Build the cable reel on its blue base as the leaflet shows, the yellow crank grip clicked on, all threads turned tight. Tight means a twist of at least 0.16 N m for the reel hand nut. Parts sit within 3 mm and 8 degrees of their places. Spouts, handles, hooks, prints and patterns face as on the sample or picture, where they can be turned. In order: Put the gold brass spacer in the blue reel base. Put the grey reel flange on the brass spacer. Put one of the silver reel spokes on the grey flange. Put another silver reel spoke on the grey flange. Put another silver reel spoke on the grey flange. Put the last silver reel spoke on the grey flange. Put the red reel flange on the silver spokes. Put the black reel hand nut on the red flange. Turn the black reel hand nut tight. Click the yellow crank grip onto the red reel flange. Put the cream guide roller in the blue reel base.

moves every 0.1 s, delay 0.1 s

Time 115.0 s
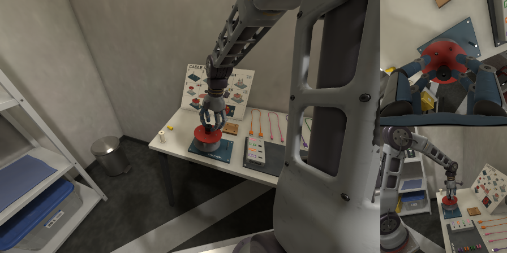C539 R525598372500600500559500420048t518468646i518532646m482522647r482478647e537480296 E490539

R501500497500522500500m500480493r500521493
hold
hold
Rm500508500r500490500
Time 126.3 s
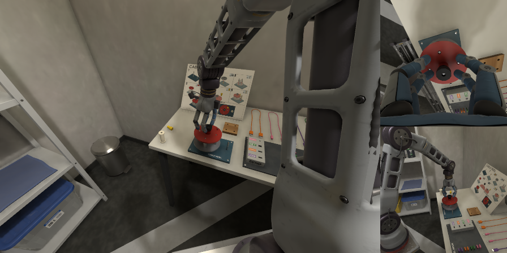C539 R518598371500600500549500587048t518468646i518532646m482530647r482471647e535481297 E490539

R498500491500444500500
R500501491500444500500
R502500492500443500500
R504500493500444500500
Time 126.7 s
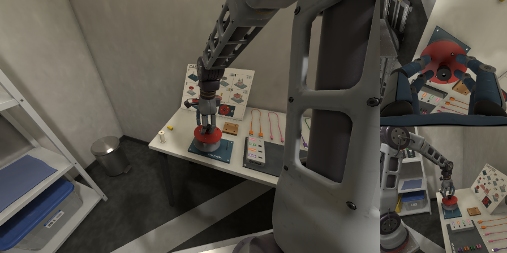C539 R517599368500600500471500596048t518468646i518532646m482530647r482471647e535480294 E490539

R504500494500453500500
R504500496500465500500
R502500498500481500500
R501500499500493500500
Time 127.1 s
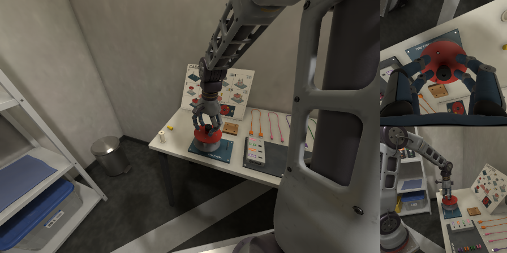C539 R519598366500600500421500562048t518468646i518532646m482530647r482471647e535479292 E490539

R500500500
hold
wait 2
Rm500488500r500512500
hold
